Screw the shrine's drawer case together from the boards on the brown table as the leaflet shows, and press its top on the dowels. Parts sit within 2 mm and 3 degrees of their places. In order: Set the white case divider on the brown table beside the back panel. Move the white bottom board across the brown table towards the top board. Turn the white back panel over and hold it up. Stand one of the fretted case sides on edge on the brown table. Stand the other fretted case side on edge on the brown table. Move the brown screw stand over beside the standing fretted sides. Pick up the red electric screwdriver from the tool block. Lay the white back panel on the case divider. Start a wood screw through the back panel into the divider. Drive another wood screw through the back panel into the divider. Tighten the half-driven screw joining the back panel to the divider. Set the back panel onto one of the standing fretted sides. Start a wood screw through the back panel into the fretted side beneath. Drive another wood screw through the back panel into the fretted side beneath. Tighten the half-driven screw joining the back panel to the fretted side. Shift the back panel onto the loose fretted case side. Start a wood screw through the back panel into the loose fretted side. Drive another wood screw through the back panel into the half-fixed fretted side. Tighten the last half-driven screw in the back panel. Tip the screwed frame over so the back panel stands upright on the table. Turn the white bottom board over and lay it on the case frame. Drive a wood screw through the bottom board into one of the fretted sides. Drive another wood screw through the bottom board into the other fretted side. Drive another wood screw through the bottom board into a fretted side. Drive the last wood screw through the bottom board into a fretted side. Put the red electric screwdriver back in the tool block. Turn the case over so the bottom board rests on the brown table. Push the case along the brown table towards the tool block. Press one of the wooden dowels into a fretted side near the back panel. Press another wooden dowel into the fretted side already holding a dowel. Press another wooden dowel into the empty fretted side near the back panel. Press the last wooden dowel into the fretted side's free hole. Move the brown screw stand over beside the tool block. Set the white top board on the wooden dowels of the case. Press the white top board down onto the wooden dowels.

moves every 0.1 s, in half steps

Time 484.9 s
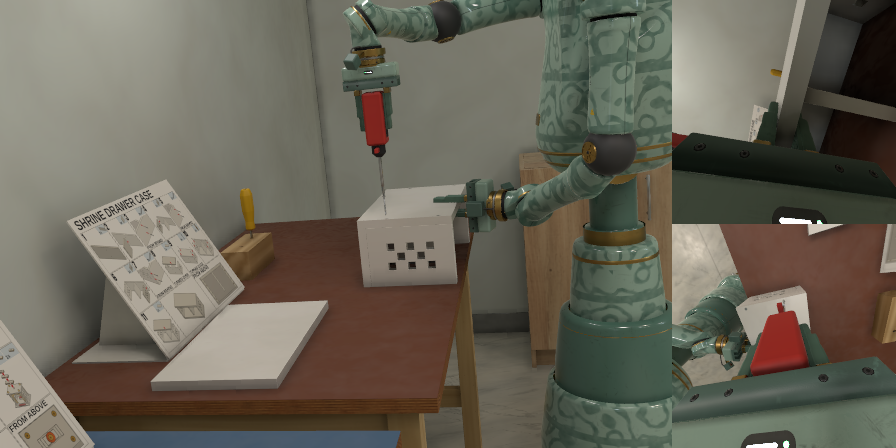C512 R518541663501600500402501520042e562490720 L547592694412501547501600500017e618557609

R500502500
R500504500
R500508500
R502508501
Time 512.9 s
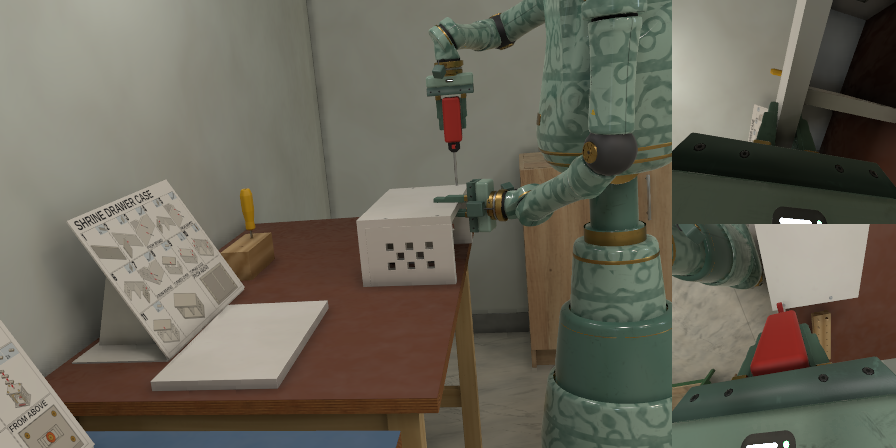C512 R566553740498600500402498518042e610499798 L547592694411501546502600500017e618557609

R500526503
R500528503
hold
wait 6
R503520503
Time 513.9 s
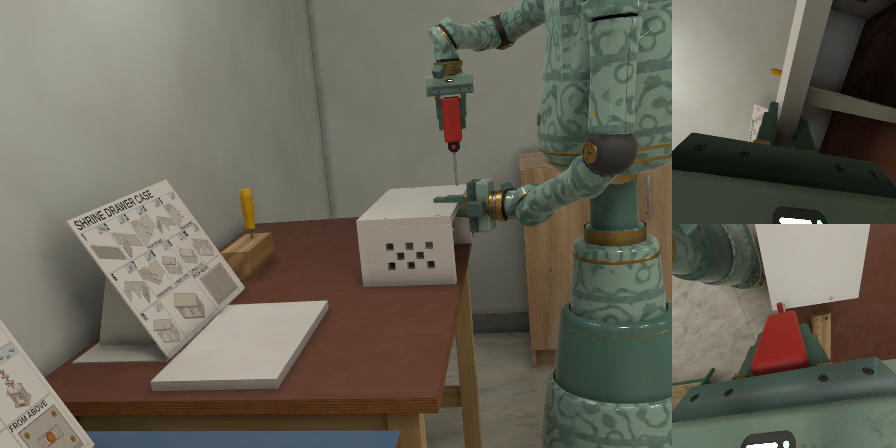C512 R566553740499600500402499517042e610499798 L547592694411501546502600500017e618557609

R503514503
R502506504
R502500501
R502500501 L500504500
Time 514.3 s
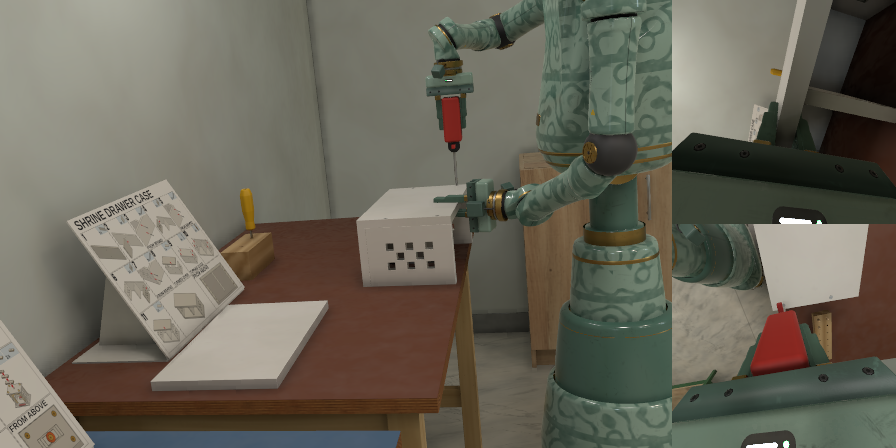C512 R566553740498600499402499520042e610499798 L547592694411502546502600500017e619557609

hold
L500502500
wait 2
L500504500
R502504501
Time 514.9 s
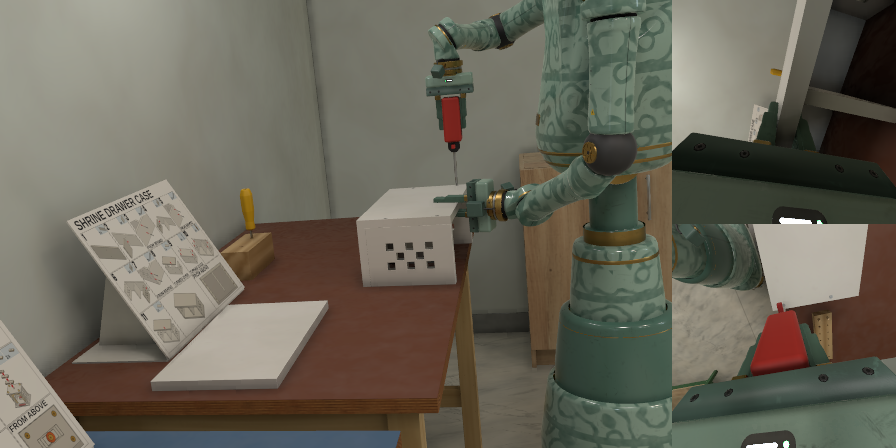C512 R566553740499600499402499520042e610499798 L547592694411502546502600500017e619557609

R502510501
R502516501
R502522501
R503524503
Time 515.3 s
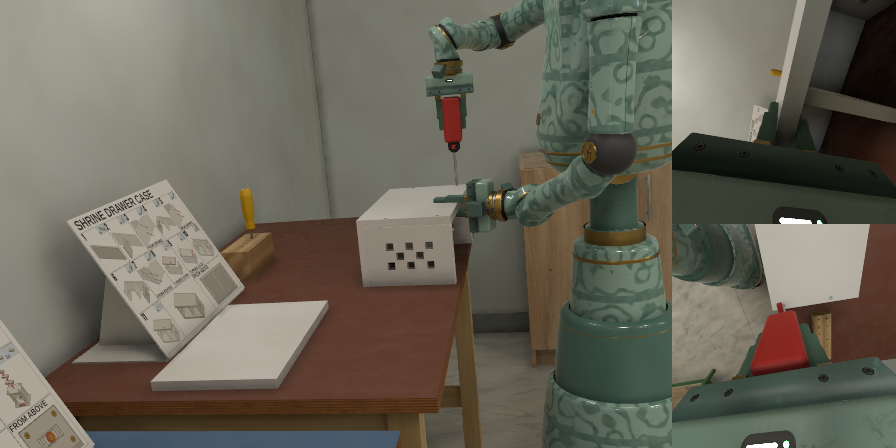C512 R566553740499600500402499518042e610499798 L547592694412501547501600500017e618557609

R502526504 L500506500
hold
R500528503
hold
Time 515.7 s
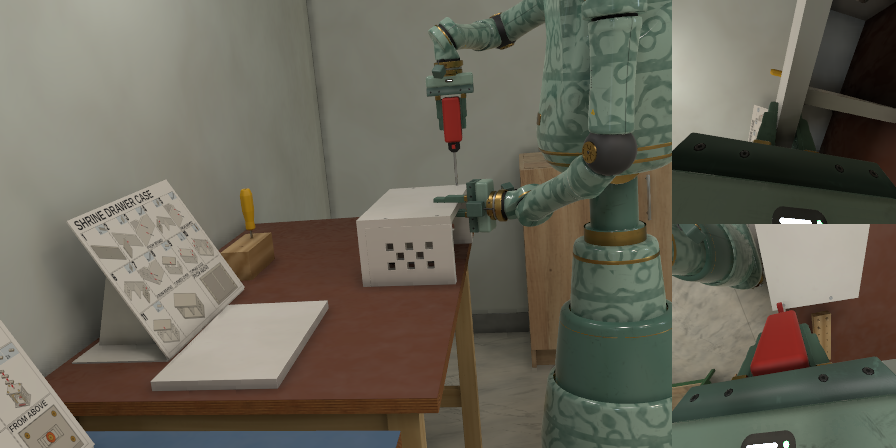C512 R566553740499600500402499518042e610499798 L547592694412501547501600500017e618557609

hold
R502526504
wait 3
R500528503
hold
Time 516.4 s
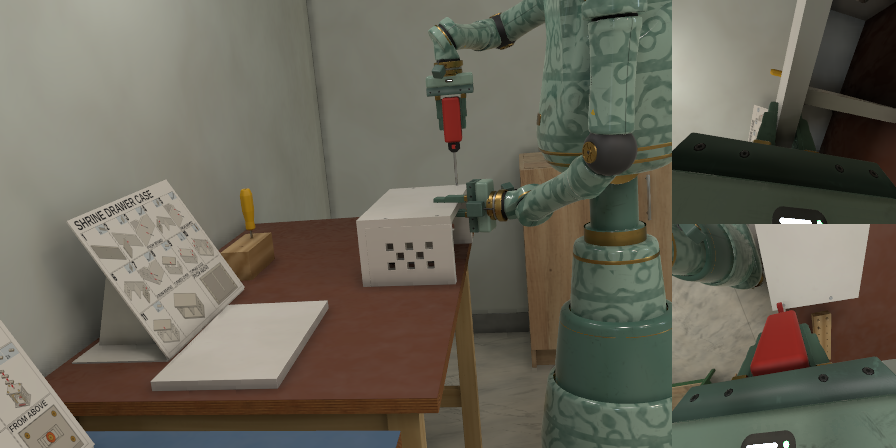C512 R566553740499600500402499518042e610499798 L547592694412501547501600500017e618557609

hold
R502518504
R502504504
R504478511
R506450521
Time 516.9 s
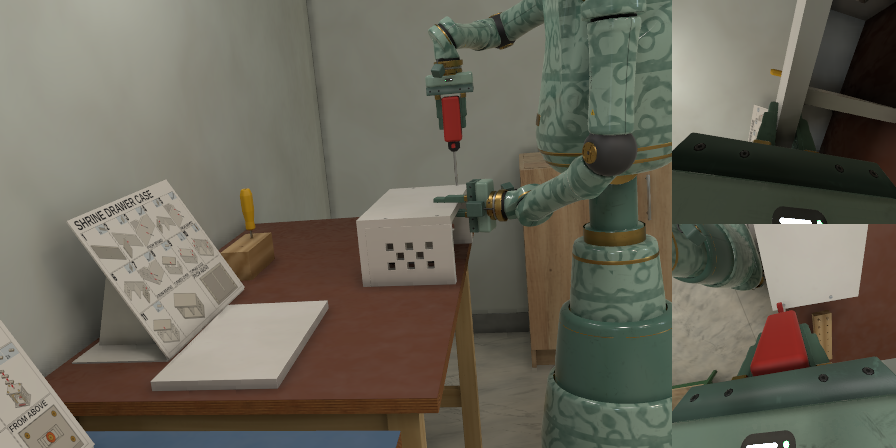C512 R566552740499600499402499520042e611498799 L547592694412501547502600500017e618557609

R510430540 L500504500
R513426556 L500502500
R517428567
R517432567
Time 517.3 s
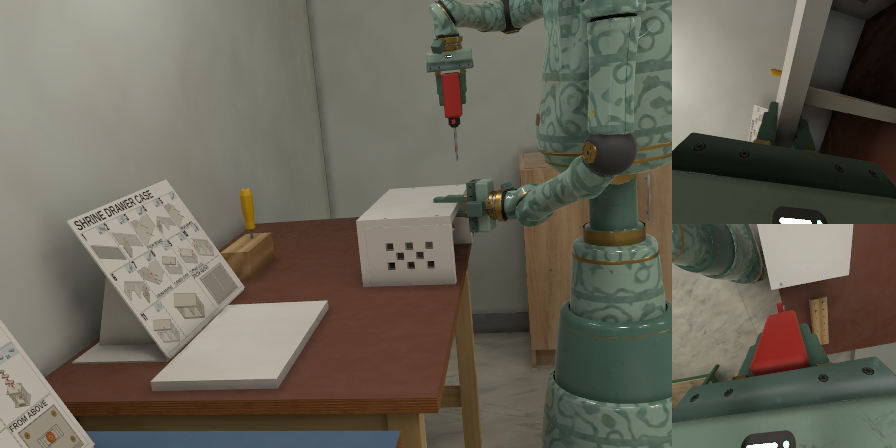C512 R569538751499600500402499520042e619488804 L547592694412502547502600500017e618557609

R513448550
R507466532
R503482515 L500504500
hold
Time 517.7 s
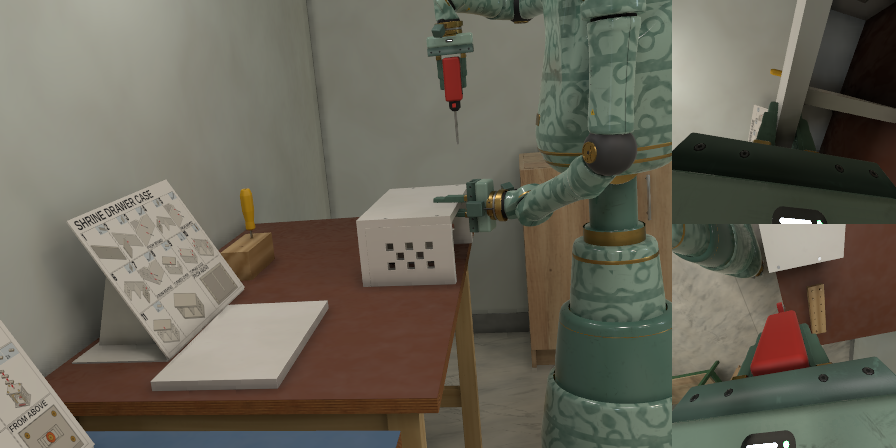C512 R571530759499600500402499520042e626484806 L547592694412501547502600500017e618557609

hold
L500506500
hold
L500504500
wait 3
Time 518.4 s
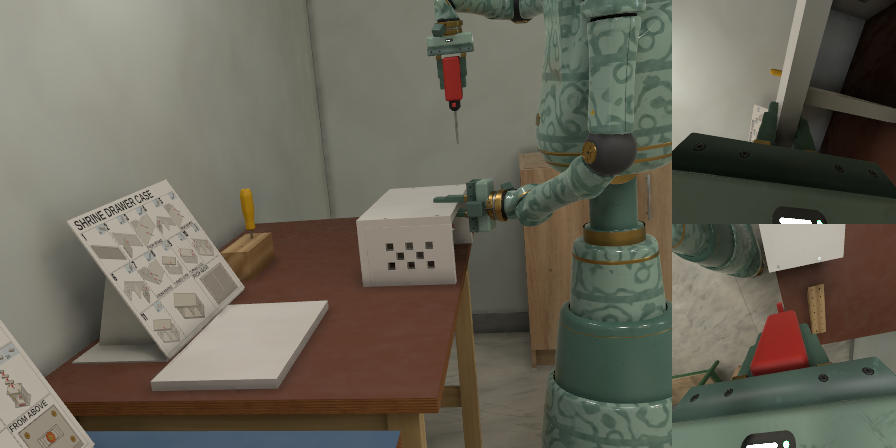C512 R571530759499600500402499520042e626484806 L547592694411502547502600500017e618557609

hold
L500504497 B500499499
L498504493 B500498498
R502498501 L498504490 B499497497
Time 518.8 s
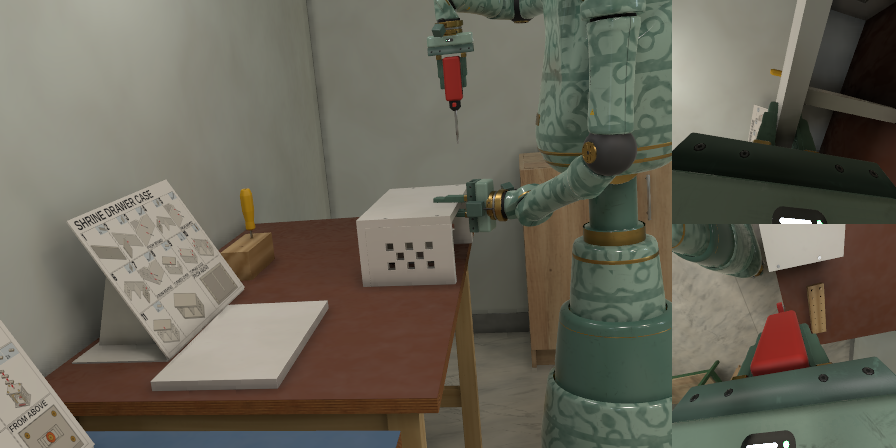C512 R571530760499600500402499520042e626484806 L547592694412502547502600500017e618557609

L496504486500498497500 B499496497
L496504483 B499495496
L496504480498498496500 B499494495
L493504478 B499493494
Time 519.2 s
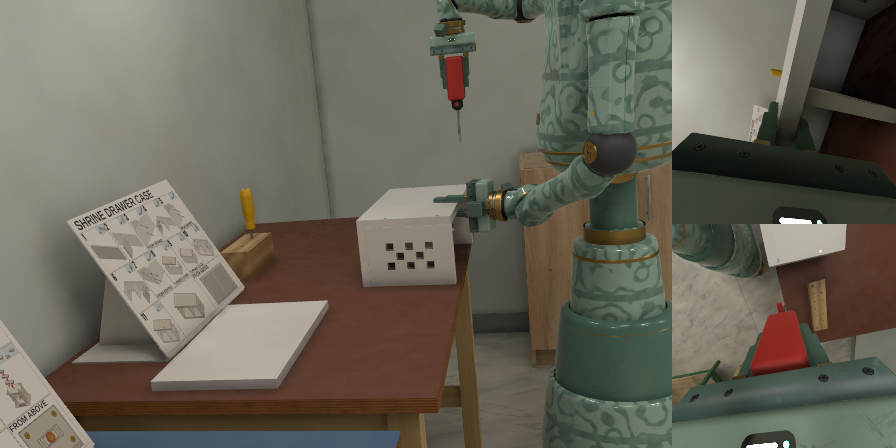C512 R573530762499600500402499521042e629483808 L547592694412501547501600500017e619557609

L492504475498496496500 B499492493
L492504472 B498491493
L491504471500496497500 B498490492
L490504468500496497500 B498489491
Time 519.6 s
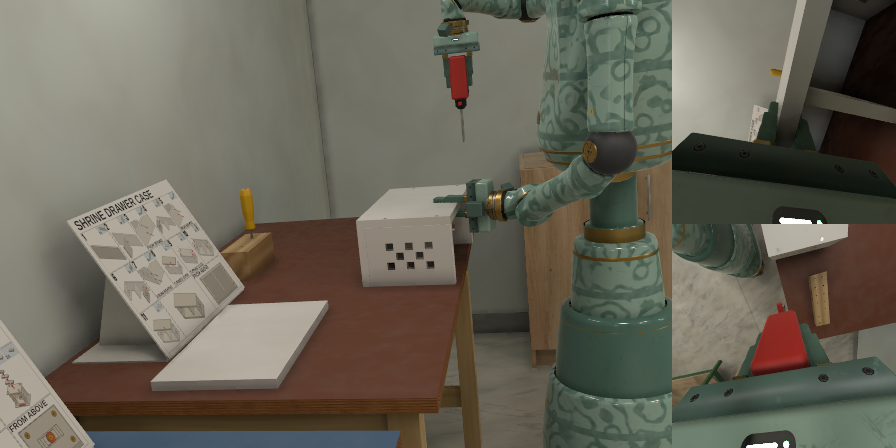C512 R576530768499600500403499524042e633483812 L547592694412501547501600500017e619556609

L490504465498496496500 B498488490
L489504464498496496500 B497487490
L488504461498494496500 B497487489
L490504460 B498486489
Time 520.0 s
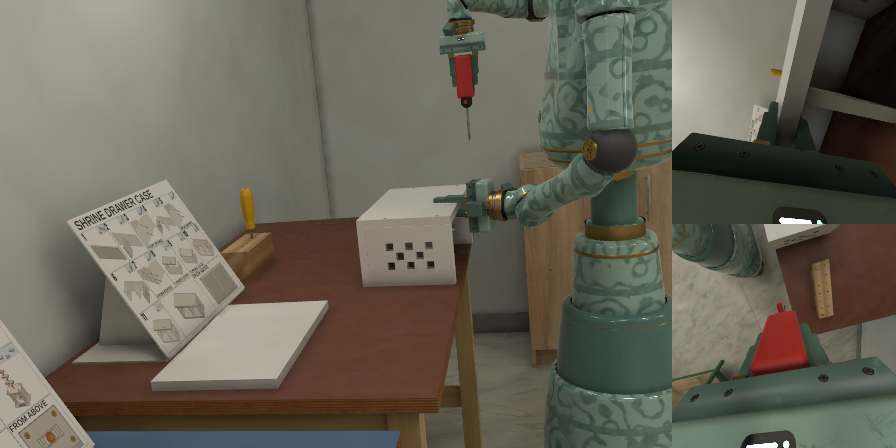C512 R581530774499600500404499526042e639483817 L547592694412501547502600500017e619556609

L488504458498494496500 B498486488
L487504457498494496500 B497485488
L486504454500494497500 B497484487
L485504453500494497500 B497484487
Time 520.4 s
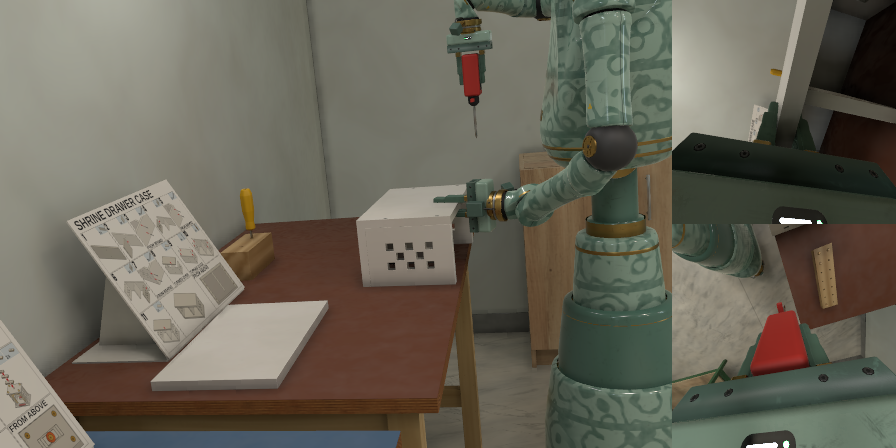C512 R587530782499600500405499530042e647483823 L547592694411501547501600500017e619555610

L485504453498494496500 B497484486
L485504453500494497500 B496484486
L483504452498494496500 B496483486
L485504450498494496500 B497483486
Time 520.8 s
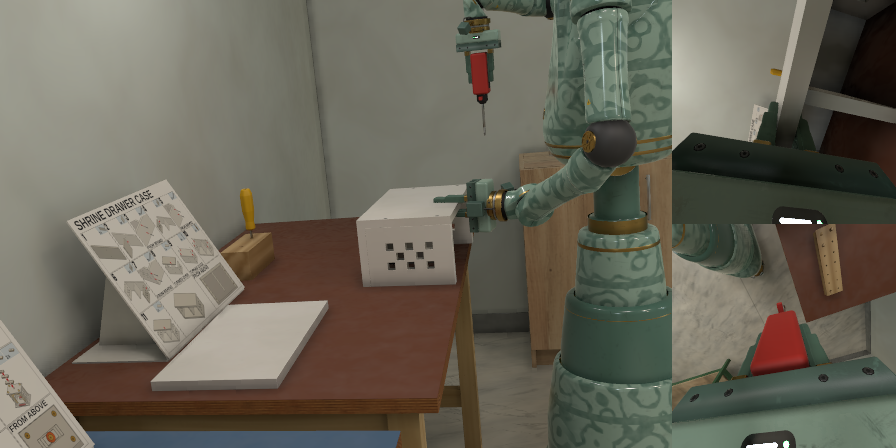C512 R594530791499600500406499534042e656483829 L547592694411501546501600500017e619553611

L486504451498494496500 B497483486
L485504450500494497500 B497482486
L485504450498494496500 B497482486
L485504450498494496500 B496483485
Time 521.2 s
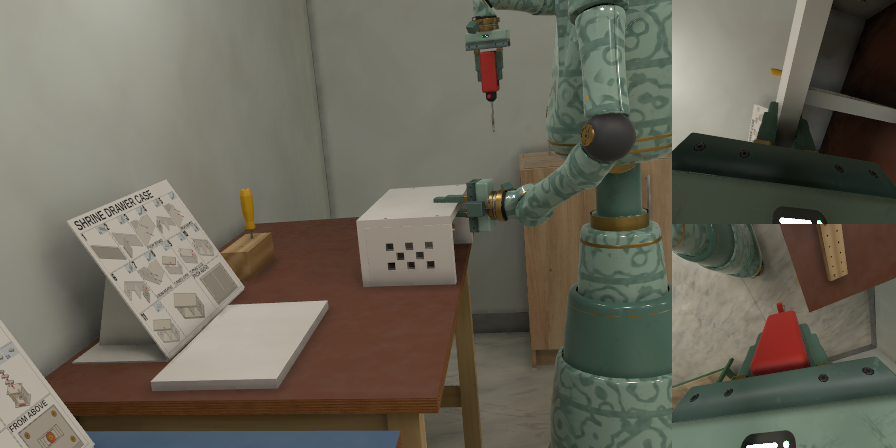C512 R602530800499600500407499538042e665483835 L547592694411501546501600500017e619551613

L485504450498494496500 B496483485
L486504451498494496500 B497483486
L485504453498494496500 B497483486
L486504454498496496500 B497483486
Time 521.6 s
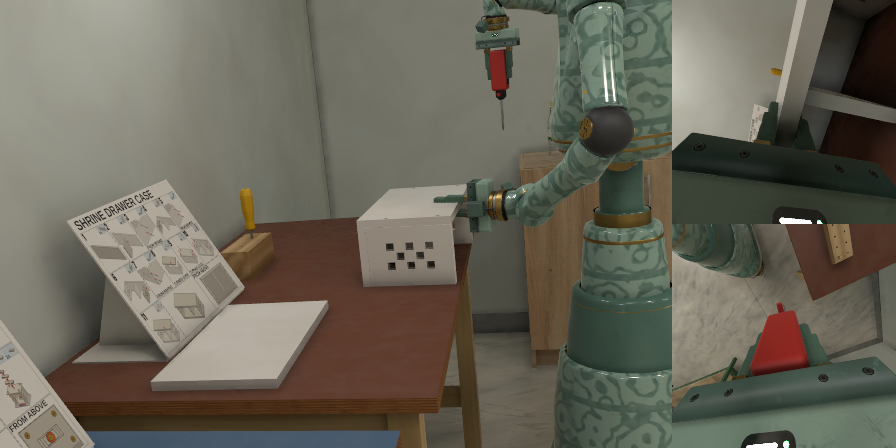C512 R610530808499600500409499542042e674483841 L547592693411501546501600500017e619548615

L486504454498496496500 B497484487
L487504457498496496500 B497484487
L487504457498496496500 B497484487
L487504460498496496500 B497485488
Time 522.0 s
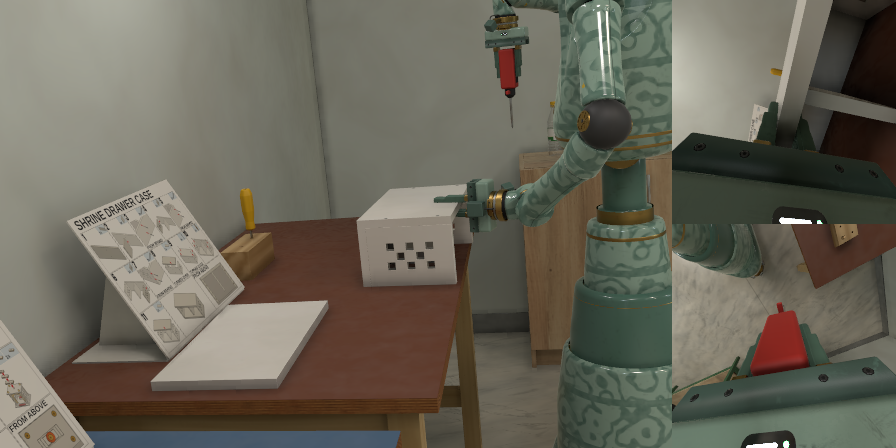C512 R618530816499600500411499545042e683483846 L547592693411501546501600499017e619545617

L489504464498496496500 B497486488
L489504464500496497500 B497487489
L489504467498496496500 B498487489
L490504468 B498488490
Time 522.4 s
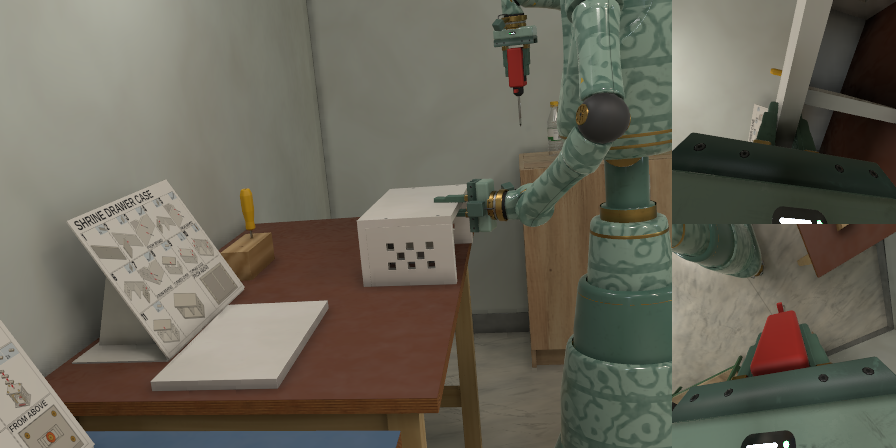C512 R625530822499600500412499548042e691483850 L547592693411501546501600499017e619543620

L491504471498498496500 B498489491
L491504474498498496500 B498489491
L492504475498498496500 B498490492
L494504479498498496500 B498491493
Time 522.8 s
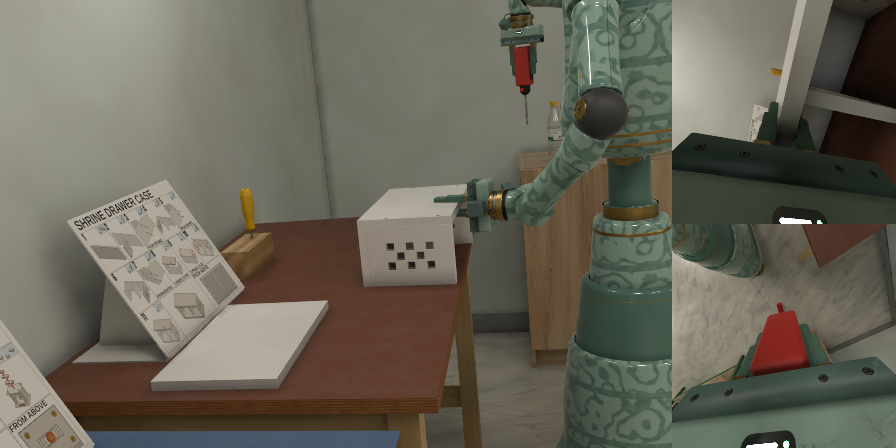C512 R630530827499600500414499550042e697483853 L547592693411501546501600499017e619541622

L494504482498498496500 B499492493
L495504485 B499493494
L496504489 B499494495
L496504492498500496500 B499495496
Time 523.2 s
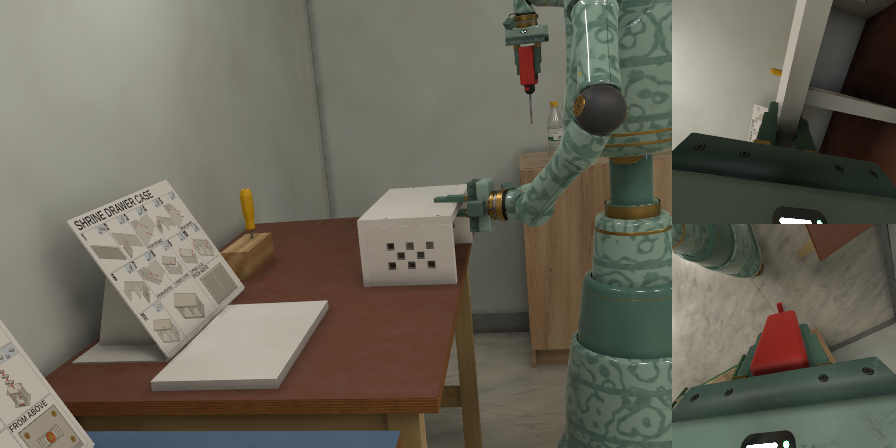C512 R634530829499600500414499552042e702483855 L547592694411501545501600499017e619540624

L498504493 B499496497
L498504496 B499497498
B500498498
L502504501
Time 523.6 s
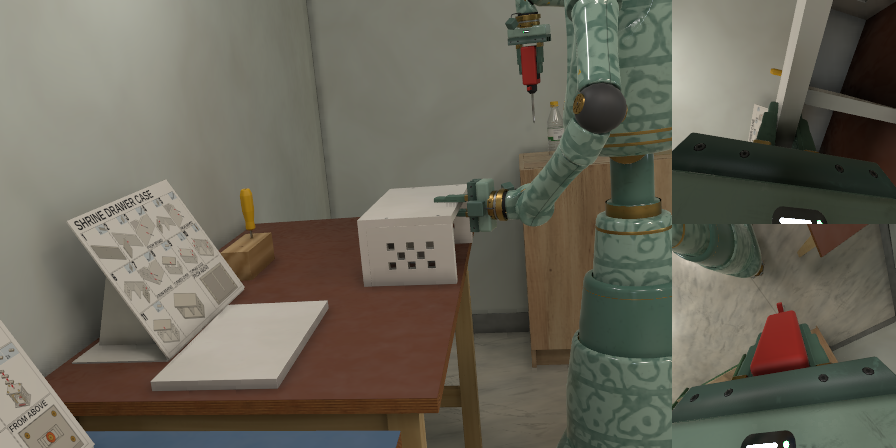C512 R636530831499600500415499552042e704483856 L547592694411501545501600499017e620539624

L502504504498502496500
hold
hold
L496496505496502489500
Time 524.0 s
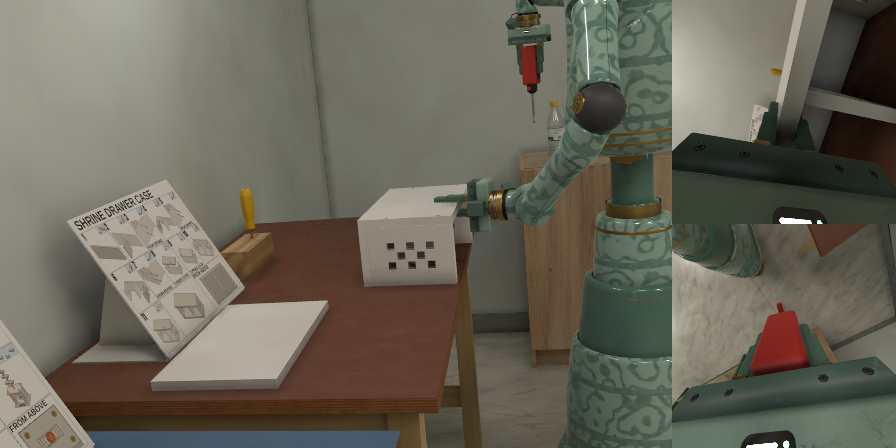C512 R636530831499600500415499553042e704483856 L547592694411501545501600499017e620539624

L489486507496502480500
L482470509491502464500
L479460509489504451500
L478458510488506446500e451436453
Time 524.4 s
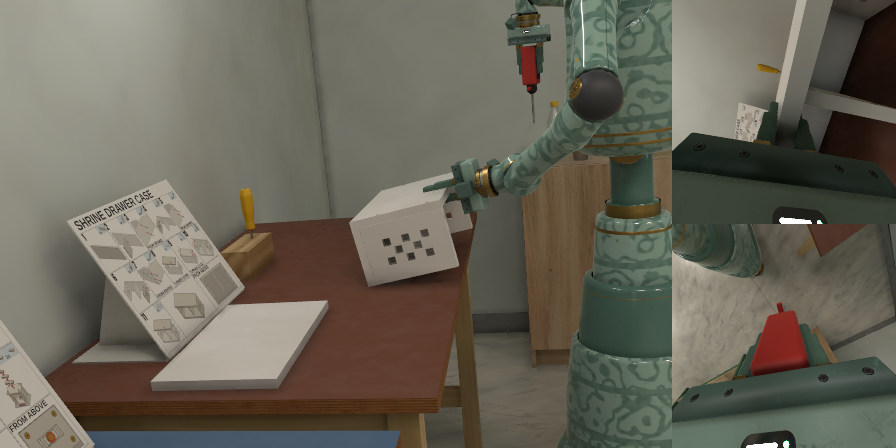C512 R636530831499600500415499553042e704483856 L542585695414524544524597494017e617533618

L480460514488506446500e425430465
L482462519488506446500e404420477
L486462520487506444500e396414490
L488456521486504446500e405422504
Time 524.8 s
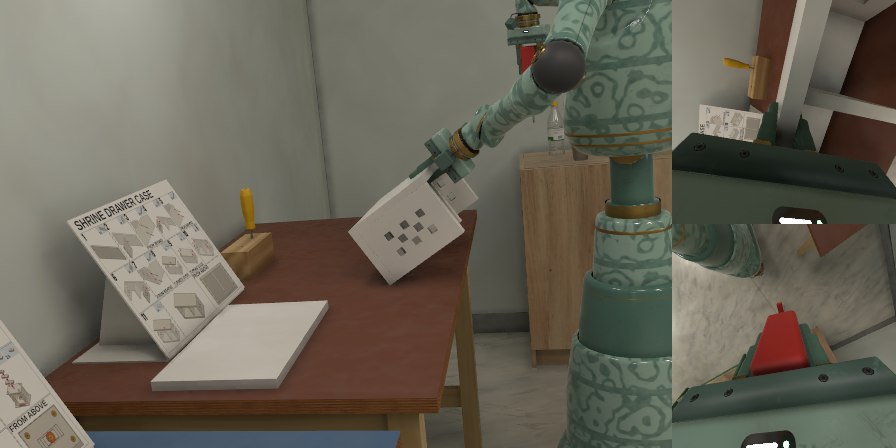C512 R636530831500600500415499553042e704483856 L537578698427554542554583487017e599518613

L489448525486504449500e420436514
L482440534487512463500e437460525
L469434542488518477500e447482534
L474442549491518477500e451498545
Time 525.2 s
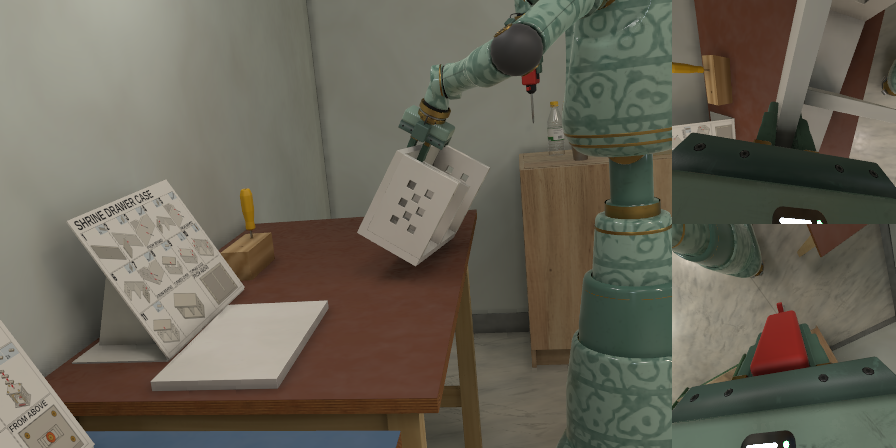C512 R635530831500600500415499553042e704484856 L534569705463587532581547465017e583508619

L469442552490524481500e449504557
L473448550487528484500e450506565
L483456548487532484500e454504566
L492464546489538488500e461500561
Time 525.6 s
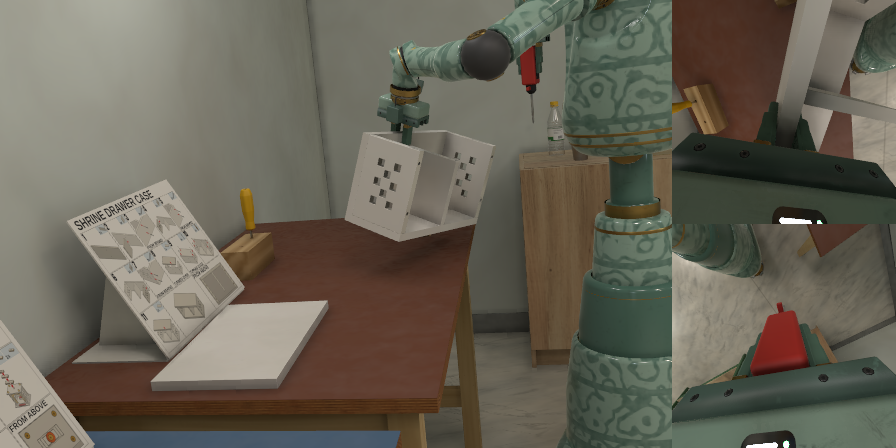C512 R635530831500600500415500553042e704483856 L530562714487596525575526439017e571510634

L502474544491542492500e468500557
L508480541490544494500e473502556
L510482537488544492500e474498559
L511484536488544492500e476494556
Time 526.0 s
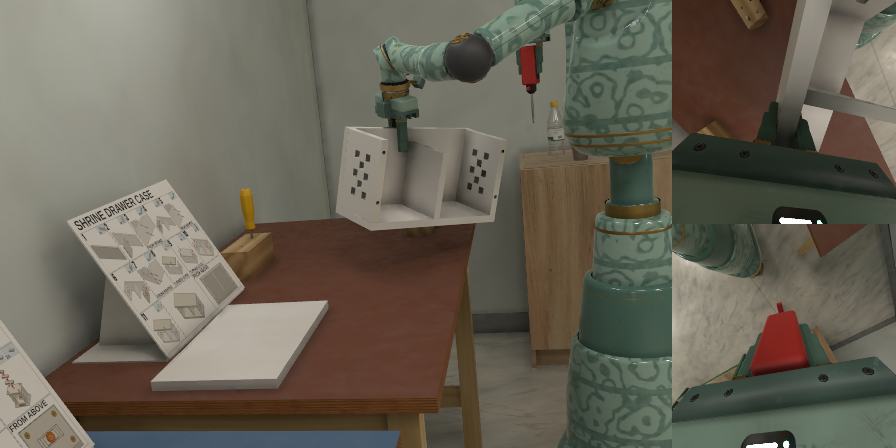C512 R635530831500600500415499553042e704483856 L531561723501598518549515414017e565510647

L515488531487546494500e479496556
L519492524487546494500e484496550
L523496517488546495500e489496541
L525498514490548497500e491498535
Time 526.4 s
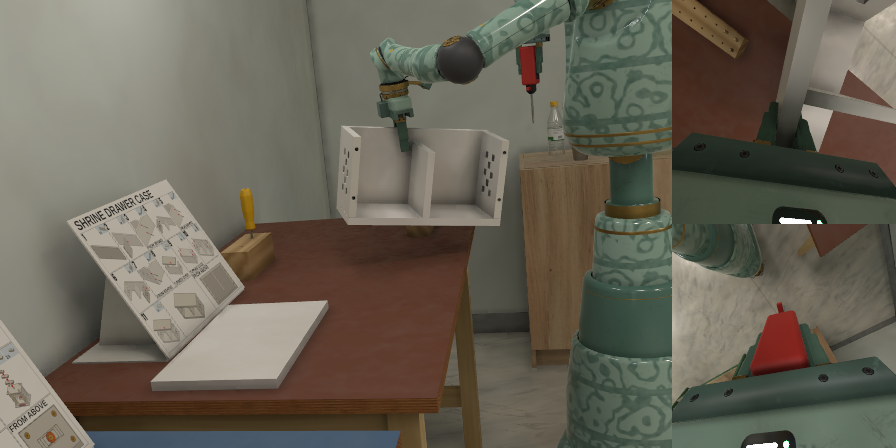C512 R635530831500600500415499553042e704483856 L534562728508599511519509402017e562511656

L528500510485548496500e492498538
L526498509487548497500e493498536
L525496508489548501500e495498527
L527498499487548500500e495498522
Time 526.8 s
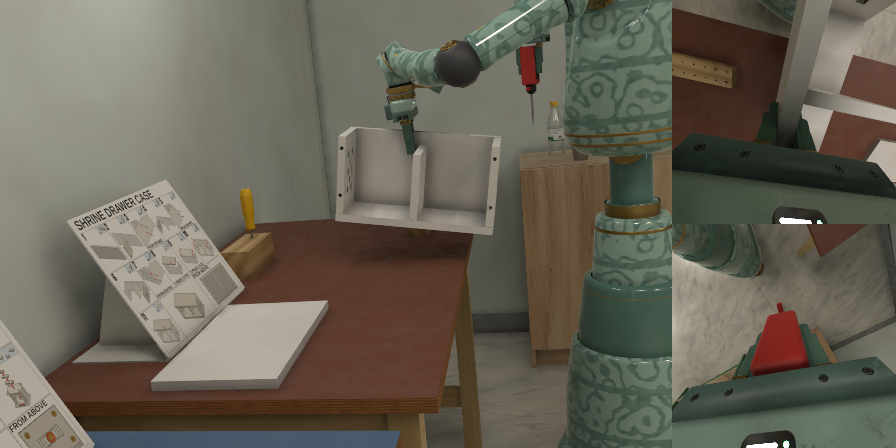C512 R635530831500600500415500553042e704483856 L540565730510599500475502403017e562513662

L527496489484548500500e494494516
L519492490489534501500e496494507
L510490495492514504500e496492505
L505488497493500499500e494488508
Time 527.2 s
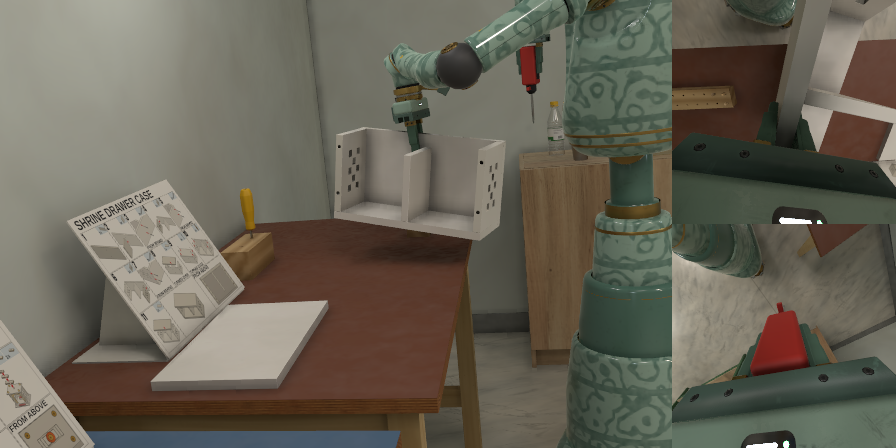C512 R635530831500600500415499553042e704484856 L544567729509599494455499410017e563514663

Le494488510
hold
hold
L513490490489522501500
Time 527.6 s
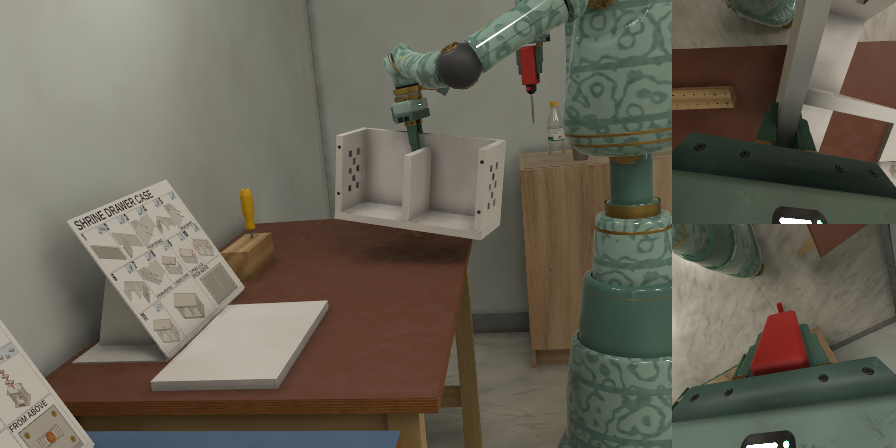C512 R635530831500600500415500553042e704483856 L544566729510599494455499411017e563514663

L521494484488544505500
L525498479486554507500
L524500478485548505500
L522504471484546507500
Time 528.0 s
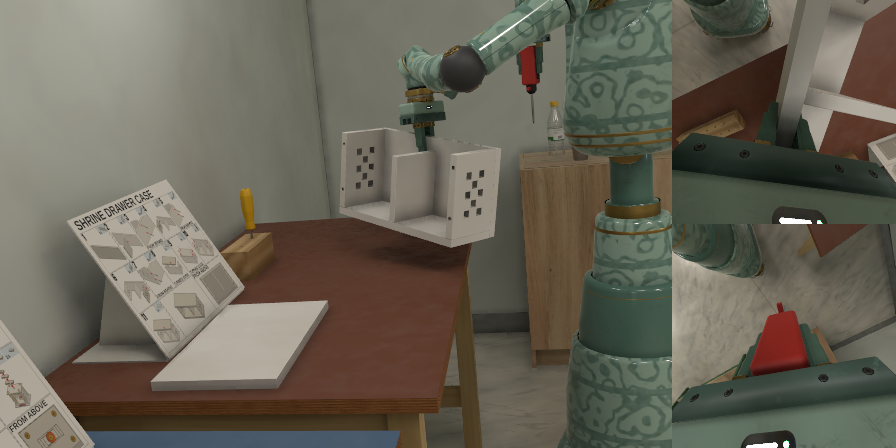C512 R635530831500600500415500553042e704483856 L548569725502599487423493436017e564516661

L516508466485548511500
L515510460484548513500
L517512459482546511500
L515516460484546513500
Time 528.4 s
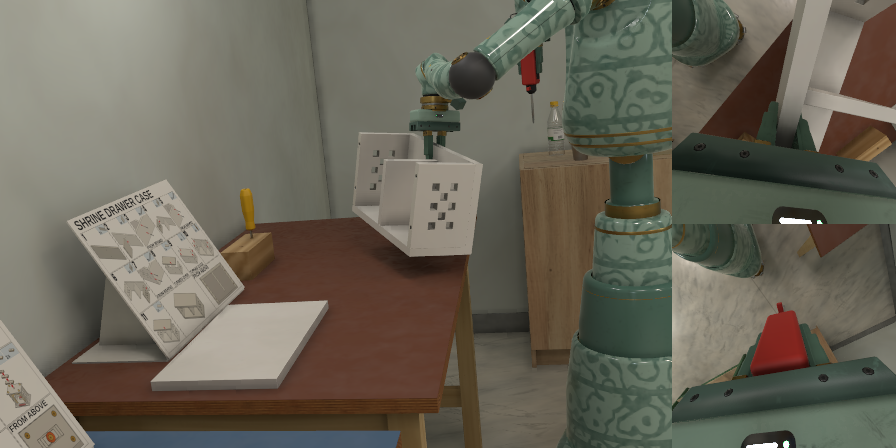C512 R635530831500600500415500553042e704483856 L551574717489598484406484471017e567519655

L512520461483546514500
L509528455482544519500
L507538451483542523500
L507544451484536528500
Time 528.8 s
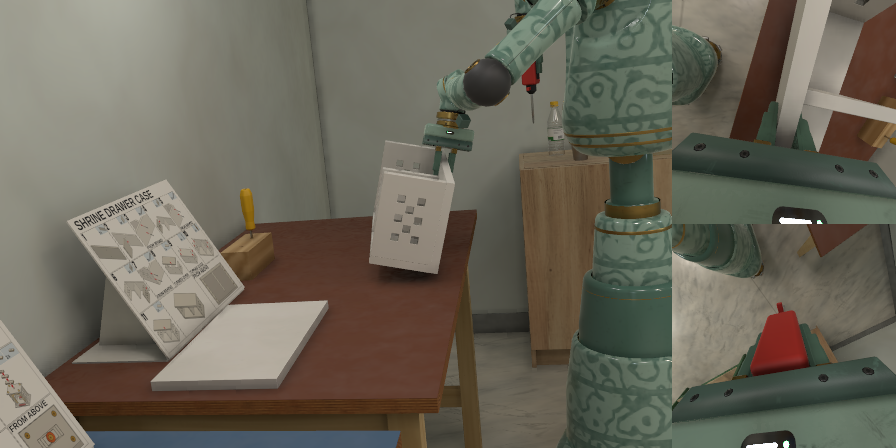C512 R635530831500600500415500553042e704483856 L553584708472595484404473508017e573523646

L509546455487528534500
L514542465494514545500
L526538475503504552500
L536534486509498557500
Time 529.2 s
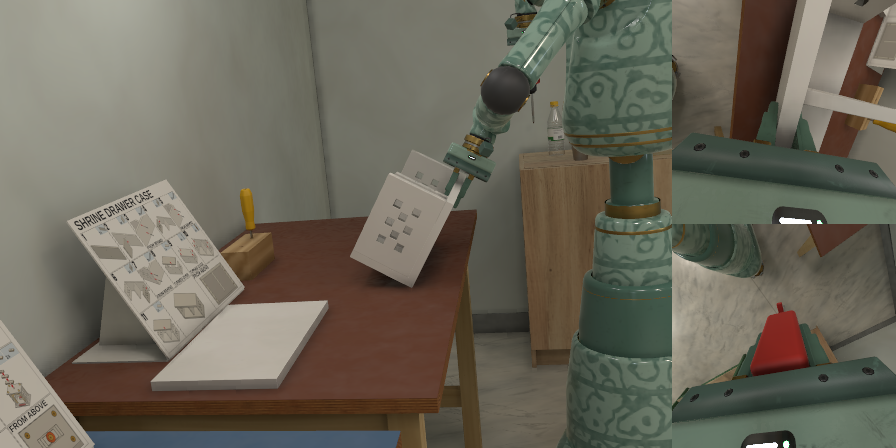C512 R635530831500600500415499553042e704483856 L556595702443581487418445518017e580527640

L540536490512498554500
L539540491511498552500
L533544492511500552500
L529550493511500552500
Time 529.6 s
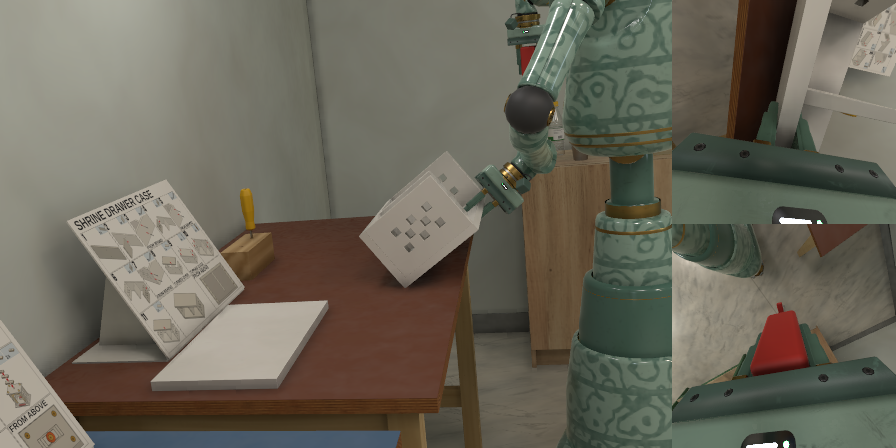C512 R635530831500600500415499553042e704483856 L563604700416553493446417511017e591538641

L525552495510500550500
L520552498510500547500
L513550500509500542500
L507544501509500536500
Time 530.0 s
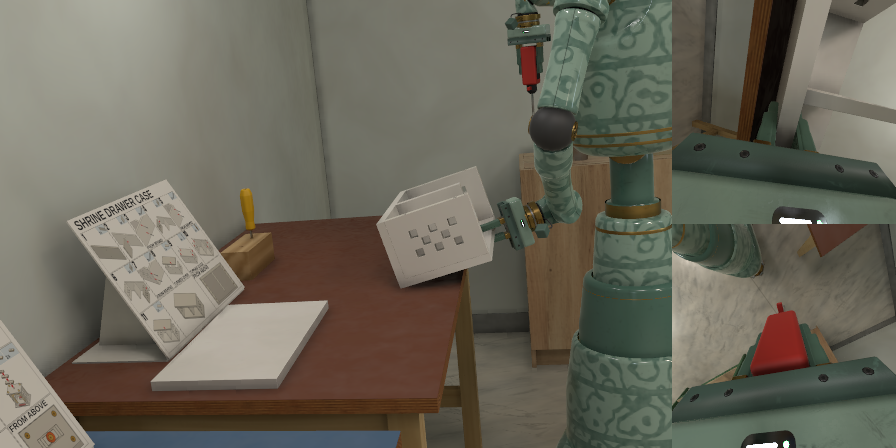C512 R636530831500600500415499553042e704483856 L567616699403522495478403505017e605549653

L504538501507502532500
L503528503505502522500
L503516503504502514500
L502506501
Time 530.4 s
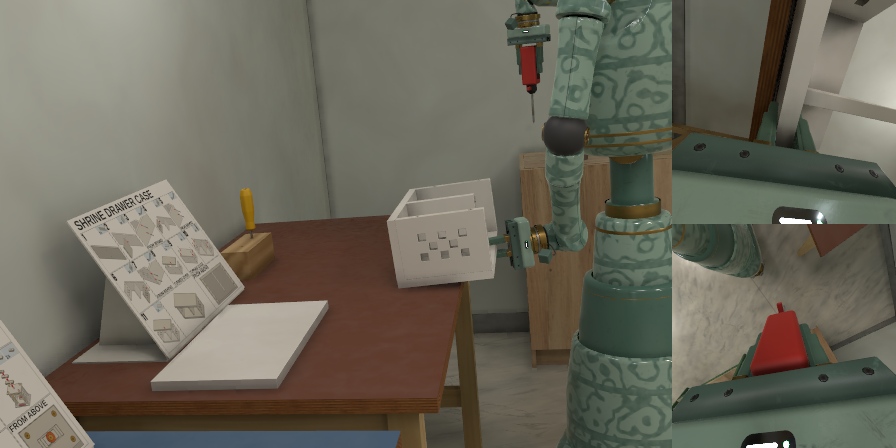C512 R635530831500600500415499553042e704483856 L567622699400507496493400502017e614555666

L502500501
L502498501500502500500
hold
hold
hold
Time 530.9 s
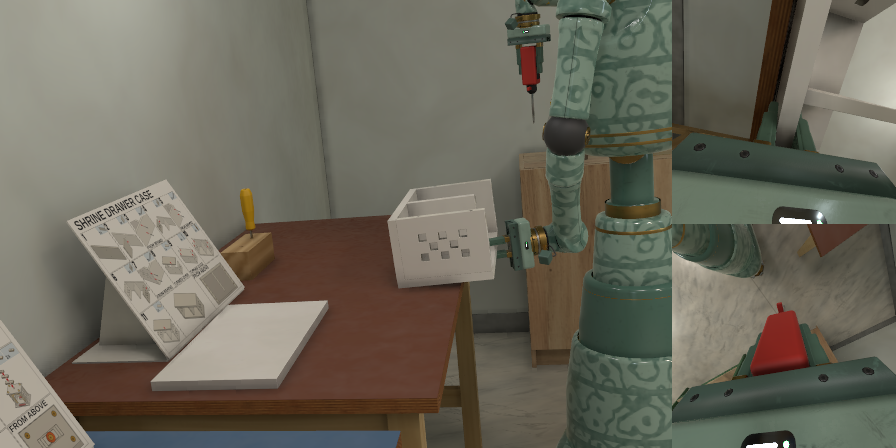C512 R635530831500600500415499553042e704483856 L567622699400506496494400501017e615555667

L502502501
L502506501500502503500
L502510501
L502510501500502500500
